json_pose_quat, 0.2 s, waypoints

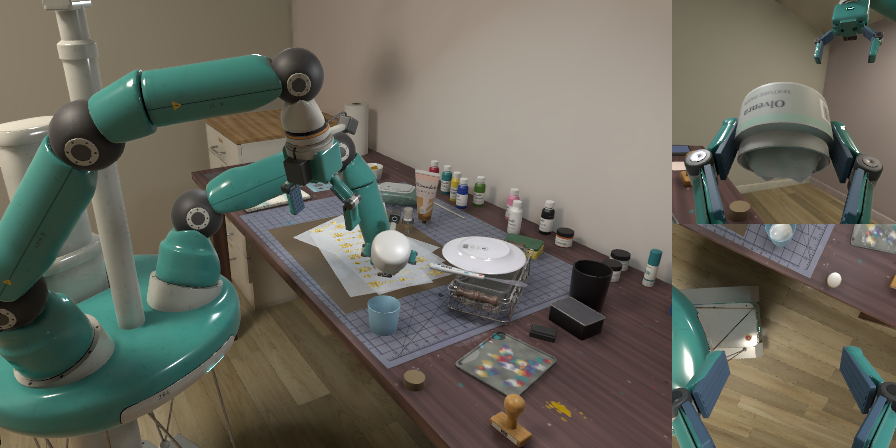R 458 121 1111, 0 25 -97, 100 0 0, 95. L 461 335 958, 46 -74 50, -88 -46 12, 74. Camera 910 -496 1443, -52 75 -41, 82 57 -1
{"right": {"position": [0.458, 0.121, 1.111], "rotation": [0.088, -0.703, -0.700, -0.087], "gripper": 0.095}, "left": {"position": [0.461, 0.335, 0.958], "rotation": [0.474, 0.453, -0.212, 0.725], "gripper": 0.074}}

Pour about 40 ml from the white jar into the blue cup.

{"left": {"position": [0.458, 0.334, 0.958], "rotation": [0.460, 0.441, -0.230, 0.735], "gripper": 0.065}}
